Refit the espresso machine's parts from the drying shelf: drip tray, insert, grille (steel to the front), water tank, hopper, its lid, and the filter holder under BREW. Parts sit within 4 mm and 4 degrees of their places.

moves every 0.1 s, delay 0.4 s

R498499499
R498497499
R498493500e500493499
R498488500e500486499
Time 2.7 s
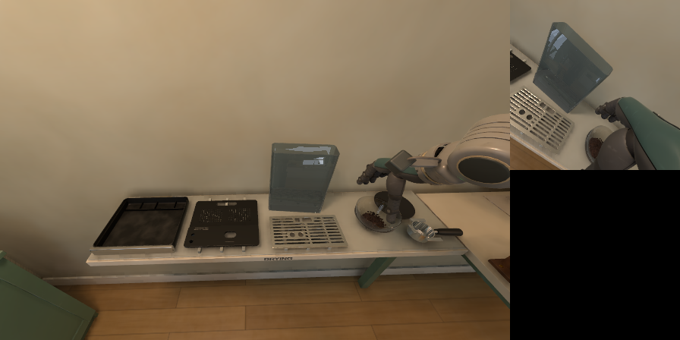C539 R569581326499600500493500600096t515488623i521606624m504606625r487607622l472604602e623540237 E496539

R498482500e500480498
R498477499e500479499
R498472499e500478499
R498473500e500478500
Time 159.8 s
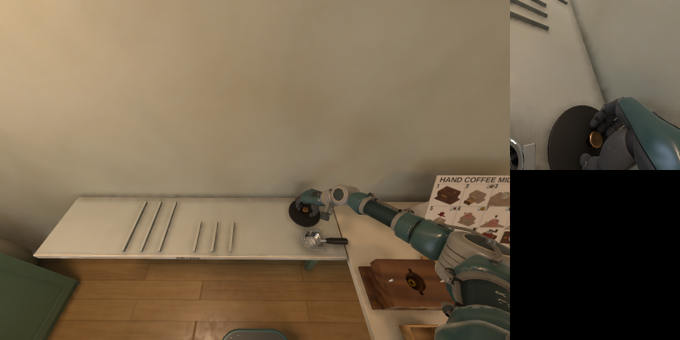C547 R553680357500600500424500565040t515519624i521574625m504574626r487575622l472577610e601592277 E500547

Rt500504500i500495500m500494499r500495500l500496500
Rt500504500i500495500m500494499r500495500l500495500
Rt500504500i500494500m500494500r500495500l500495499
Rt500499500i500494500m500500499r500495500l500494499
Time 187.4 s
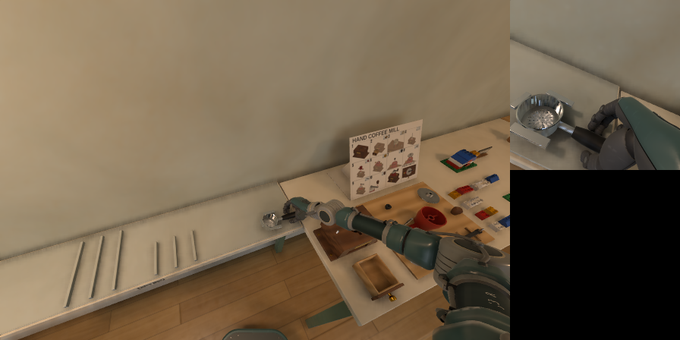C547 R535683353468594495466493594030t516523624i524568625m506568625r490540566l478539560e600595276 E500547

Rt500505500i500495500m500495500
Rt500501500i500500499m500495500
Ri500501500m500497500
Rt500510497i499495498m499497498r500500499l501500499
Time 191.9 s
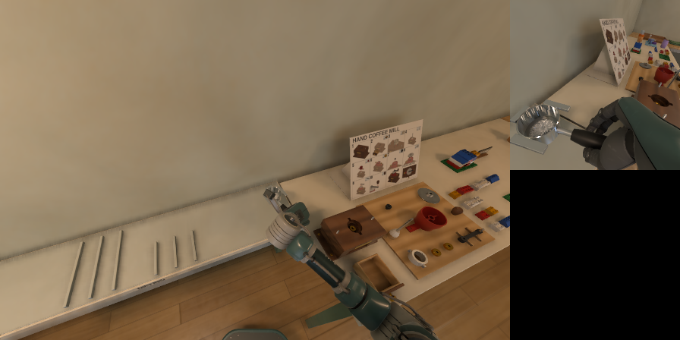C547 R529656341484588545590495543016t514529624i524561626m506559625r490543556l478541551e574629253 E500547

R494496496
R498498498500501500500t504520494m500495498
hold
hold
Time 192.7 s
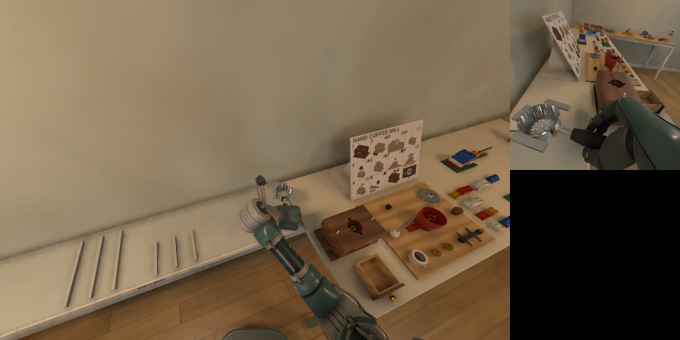C547 R527651338507589546600494498016t515529624i524561626m506559625r490543556l478541551e550635257 E500547

hold
hold
B500503504
B499510514
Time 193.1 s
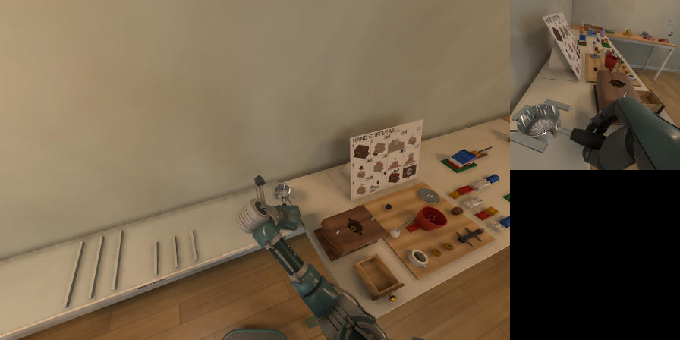C547 R526651338507589546600493498016t515529624i524561626m506559625r490543556l478541551e550635257 E500547

B497520528
B495530541
R495498499 B493538552
B492544561
B491548568
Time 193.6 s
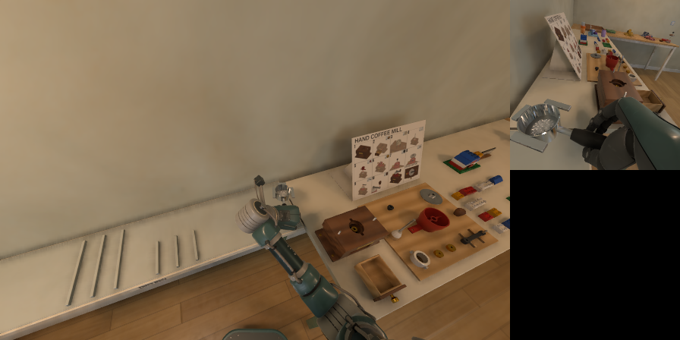C547 R526651338507589546600493498016t515529624i524561626m507559625r490543556l478541551e548635257 E500547

Ri497486495 B490552573
B489554576
B489554577
B489552575
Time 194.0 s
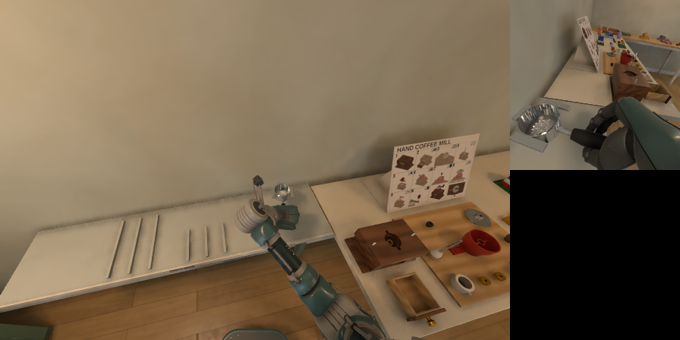C547 R525651338507589546600493498016t515529624i524561626m507559625r490543556l478541551e549635257 E500547

B490549571
B491545564
B493539555
B495531544
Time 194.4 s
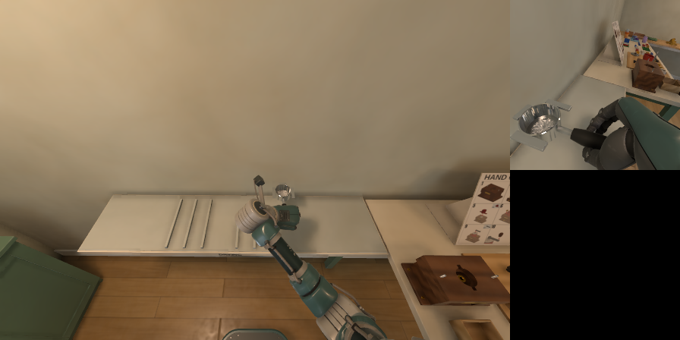C547 R526651338507589546600493498016t516529624i523561626m506559625r490543556l478541551e550635257 E500547

B497523533
B498514520
B499506509
B502503505
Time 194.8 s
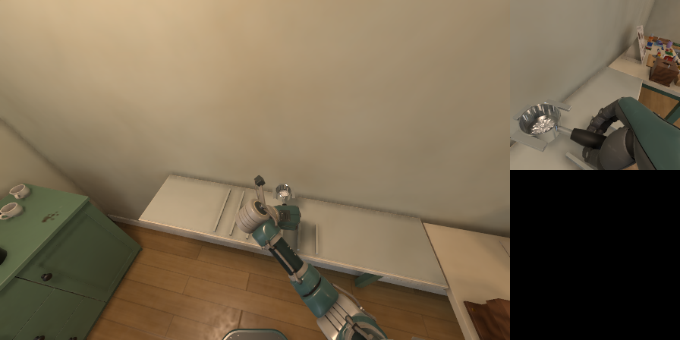C547 R527651338507589546600493498016t515529624i523561626m506559625r490543556l478541551e551635257 E500547

B505506511
B508511520
B511517530
Rt503520494m499496499 B513523537
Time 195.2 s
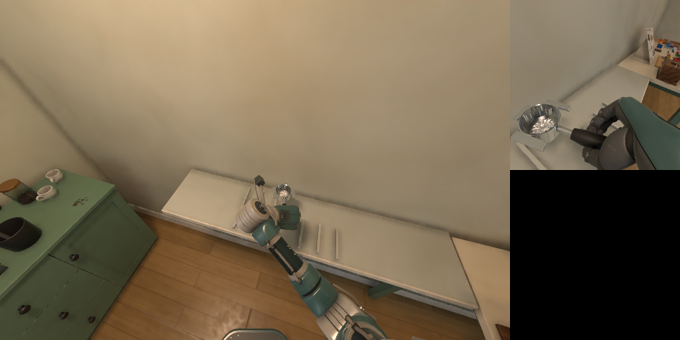C547 R527651338508589546600493498016t515529624i523561626m506559625r490543556l478541551e551635257 E500547

B516527544
B518530551
B520534558
B521538563
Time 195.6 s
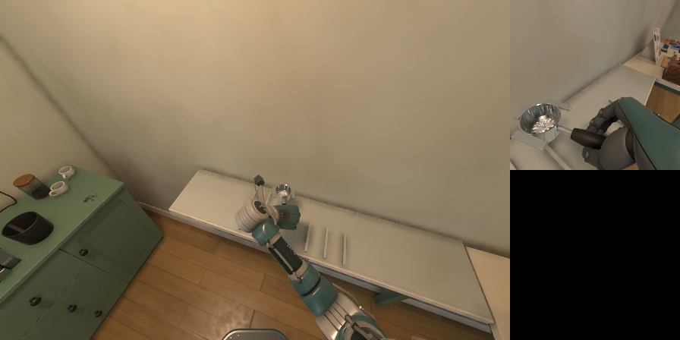C547 R525651338507589546600493498016t516529624i523561626m506559625r490543556l478541551e548635258 E500547

B523540568
B525543573
B526545577
B526548580
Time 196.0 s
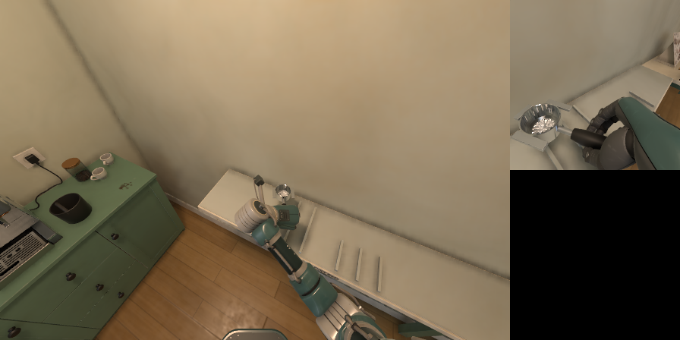C547 R526651338507589546600493498016t515529624i523561626m506559625r490543556l478541551e549635257 E500547

B527549582
B528550583
B528550584
B527550584
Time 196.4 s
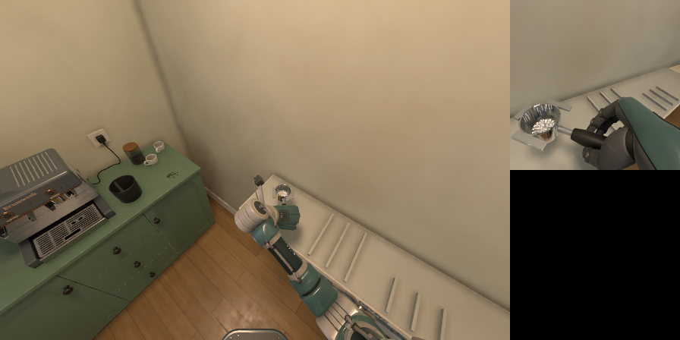C547 R526651338507589546600493498016t515529624i523561626m506559625r490543556l478541551e549635257 E500547

Rt502520494i498485494 B527550583
B527548581
B526547579
B525545576
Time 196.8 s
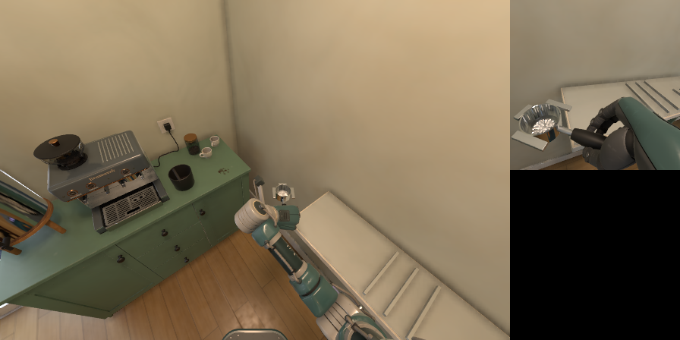C547 R526651338507589546600493498016t515529624i523561626m506559625r490543556l478541551e549635257 E500547

B524542571
B523538566
B521535561
B519532555
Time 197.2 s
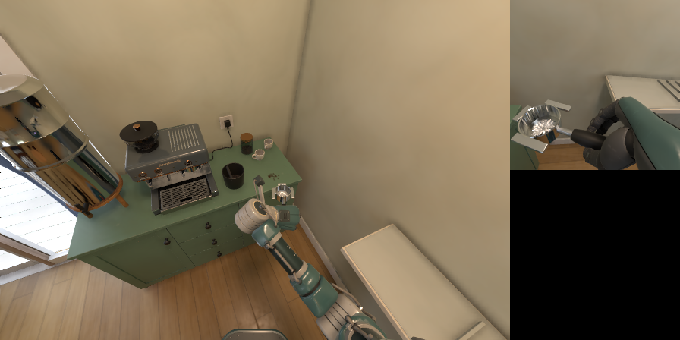C547 R526651337507589546600493498016t514528624i523560625m506558625r490543556l478541551e550635257 E500547

B517528548
B514524541
B512520533
B509515525
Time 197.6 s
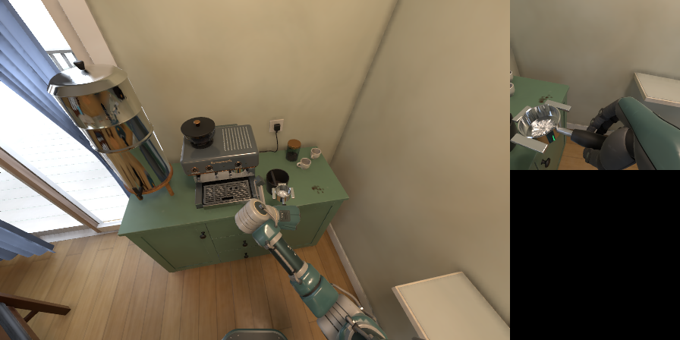C547 R526651337507589546600493498016t514528624i523560625m506558625r490543556l478541551e550635257 E500547

B507510517
B503505509
hold
hold
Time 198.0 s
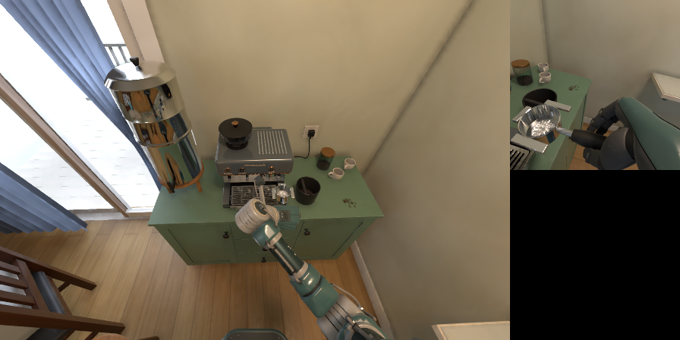C547 R526651337507589546600493498016t514528624i523560625m506558625r490543556l478541551e550635257 E500547

hold
hold
hold
hold
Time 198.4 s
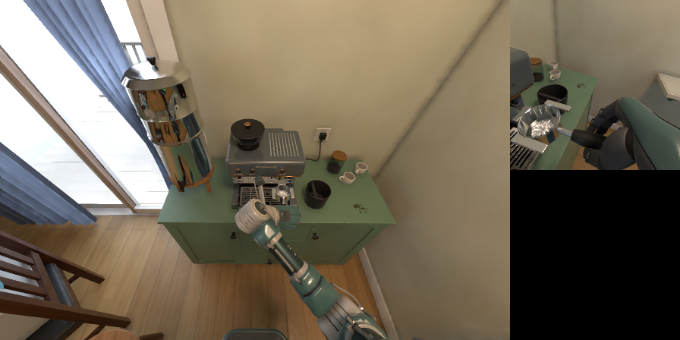C547 R526651338507589546600493498016t514528624i523560625m506558625r490543556l478541551e550635257 E500547

hold
hold
R500508505501500501500
R500518512502500502500
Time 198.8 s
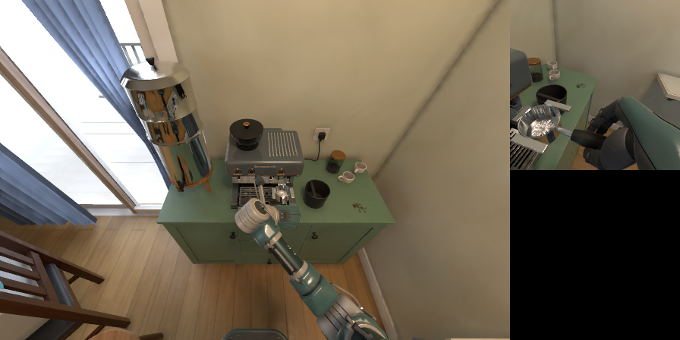C547 R526651338507589546600493498016t514528624i523560625m506558625r490543556l478541551e550635257 E500547

R500522515502500502500
R500521515502500502500
R500521515502500503500t505520494
R499520513502499503500
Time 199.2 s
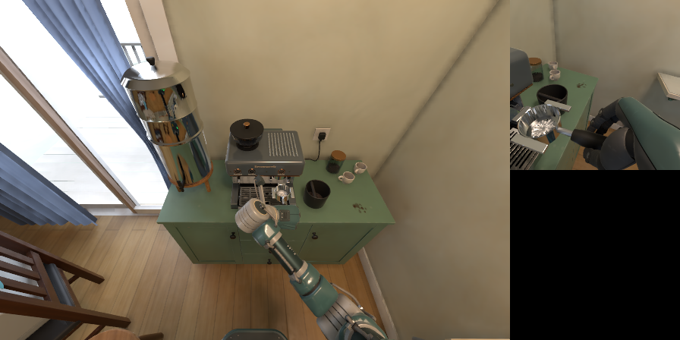C547 R526653339507588546600494498016t514528624i523560625m506558625r490543556l478541551e550635257 E500547

R499511508
hold
R499498499
hold
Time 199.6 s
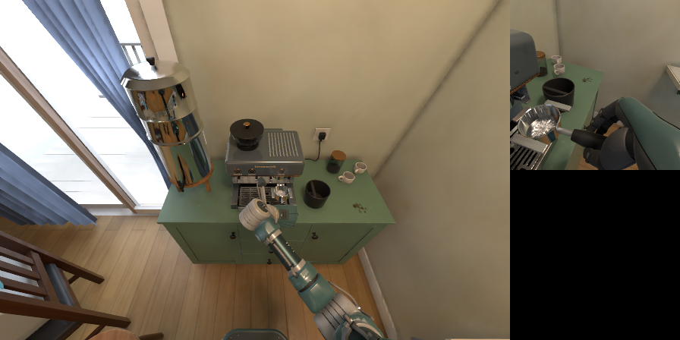C547 R526663346504588548600497498016t514528624i523560625m506558625r490543556l478541551e548635258 E500547

hold
hold
R500498498
R501498498
hold
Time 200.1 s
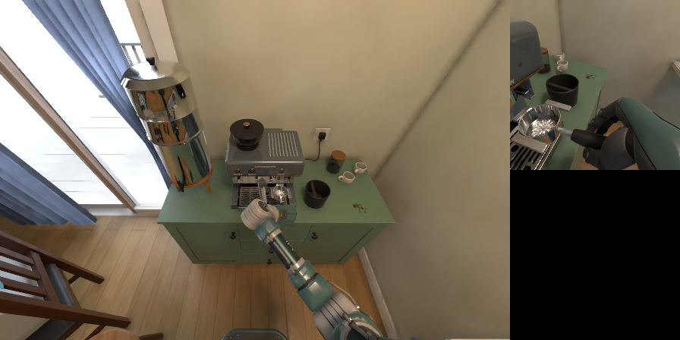C547 R526666348502587548600499498016t514528624i523560625m506558625r490543556l478541551e547635258 E500547

hold
hold
R499499505
R499499512e499496513
R499498515
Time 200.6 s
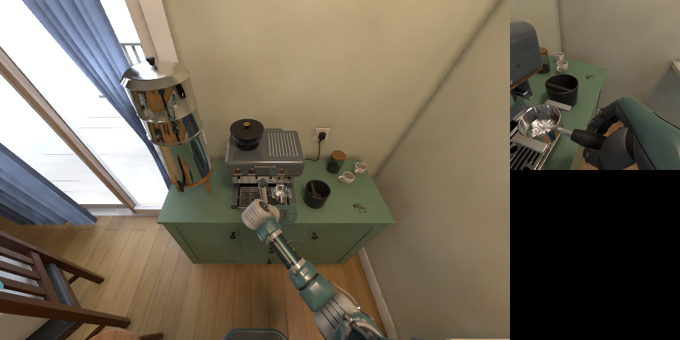C547 R527666348502587548600499498016t514528624i523560625m506558625r490543556l478541551e548635258 E500547

R500497513
R499496510
R499495507
R499496506
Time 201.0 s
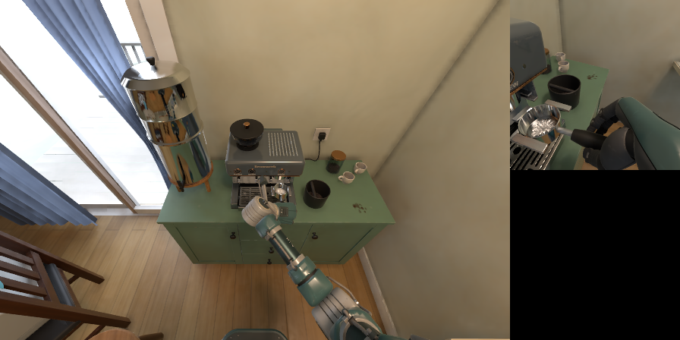C547 R527666352502587548600499498016t514528624i523560625m506558625r490543556l478541551e547634260 E500547

R499498505
R499499505502500500500
R499500505
R499500505502500500500
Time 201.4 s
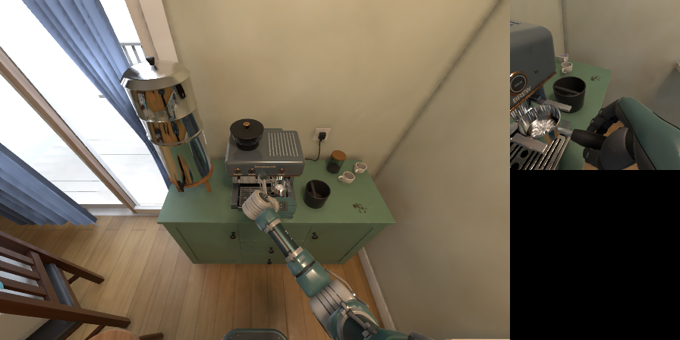C547 R527665356502588548600499498016t514528624i523560625m506558625r490543556l478541551e546633264 E500547

R499500506503500500500
hold
hold
hold
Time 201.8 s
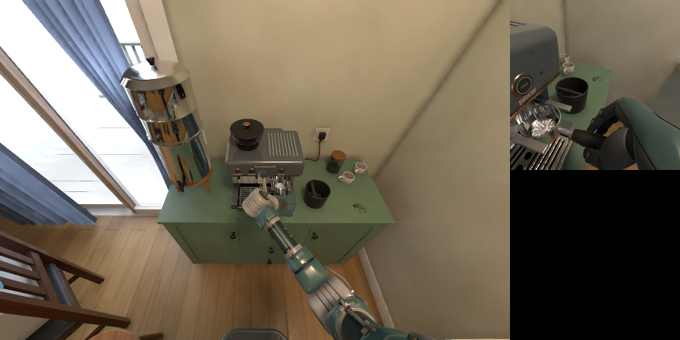C547 R527666358502587549600499498016t514528624i522560625m506558625r490543556l478541551e545632266 E500547

R499498501
R499500501
R499501500
R499502499500500500500t505515496i499489496m500498499
Rt502505499i500496499m500499500
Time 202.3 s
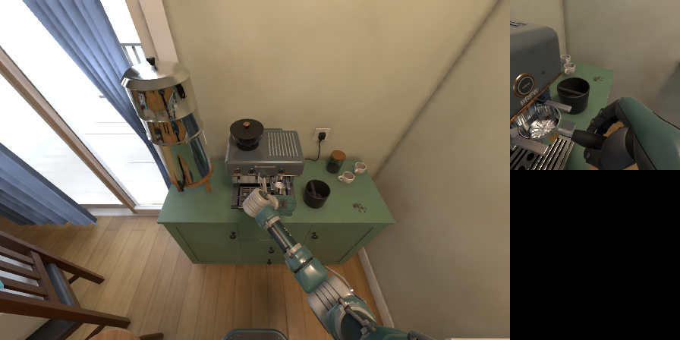C547 R527667360502586550600499498015t513529624i522560625m506558625r490543556l478541551e545632267 E500547

Rt500499500i500501500m500501500
Rt500499500m500501500
Rt500498500i499502500m500502500
Rt500498500i500502500m500502500
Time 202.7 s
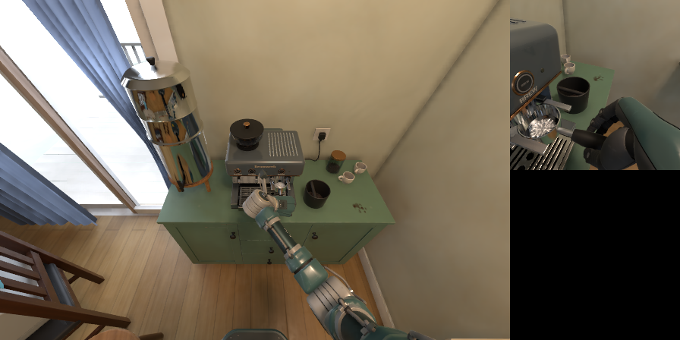C547 R527668360502586550600499498016t513528624i523560625m506558625r490543556l478541551e545632266 E500547

Rt501495500i500506500m500507500r500499501l500499501
Rt501492500i501510500m500514499r500500503
Rt502495500i501508500m500511500r500499504l500499504
Rt501499500i501505500m501506500r500497505
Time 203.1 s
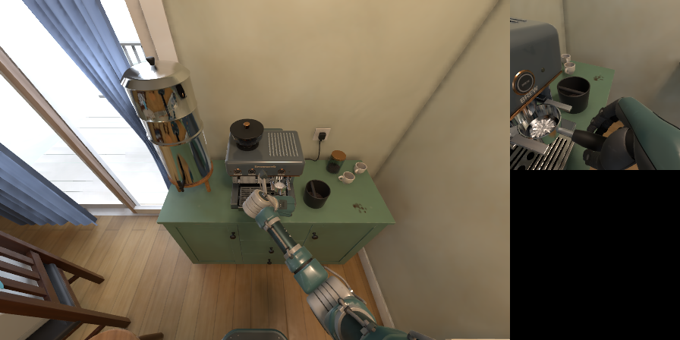C547 R527668360502586551600499498021t513526625i522563626m506561626r490543556l478541551e545632266 E500547

Rt501501500r500498506l501499506
Rr500500504
R499500498r500501503l501499504
R499499490r500500502l500500502
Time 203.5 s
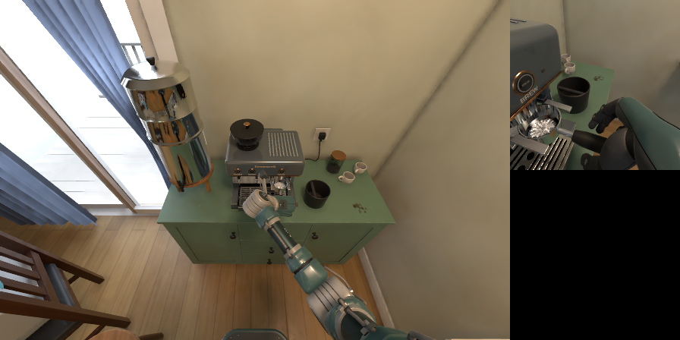C547 R527668360502586551600499498038t514519625i523572626m506573625r490542559l478540553e545632266 E500547

R499499482
R499501479502500500500
R498504483506499500500e509505484
R497509495512499500500e509503487
